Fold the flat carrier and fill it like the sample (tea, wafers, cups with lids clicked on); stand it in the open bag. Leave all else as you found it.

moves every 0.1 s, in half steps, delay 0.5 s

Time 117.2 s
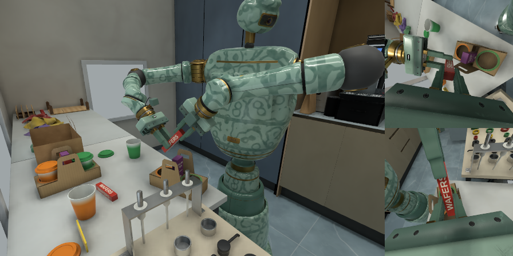C519 R482567408564567462449500414026e432517498 L489557402442574534564568463022e585500356

R486482508 L498478501496500493500
R468468520 L494472501486500478500
R449454533501500502500 L488474502471500456500
R426466548510500515500 L483484502462500439500
R406498566522500536500 L485496502458500432500
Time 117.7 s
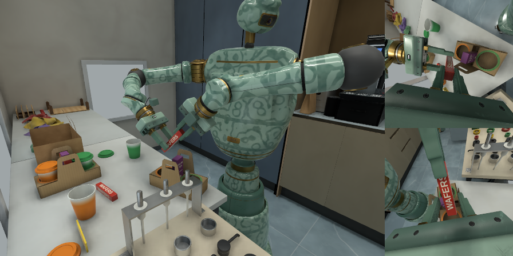C519 R482567408564567463450500413043e432517497 L489557402442574534564567463020e585500356

R391522576532500553500 L492502498462500439500
R383530583537500562500 L496502497471500456500
R383526583537500562500 L499500498485500476500
R387518581535500559500e503472519 L500498500
R407508567529500548500e502480512 L500498500497500499500
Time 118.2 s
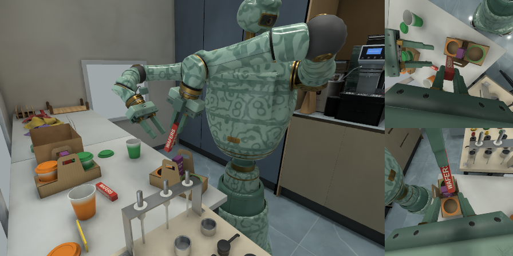C519 R468559416558574466450500414043e432512505 L486551402473595517582532452020e570485366

R437502547521498534500e501490506
R463502525513498520500
R484500509
L503500501
hold
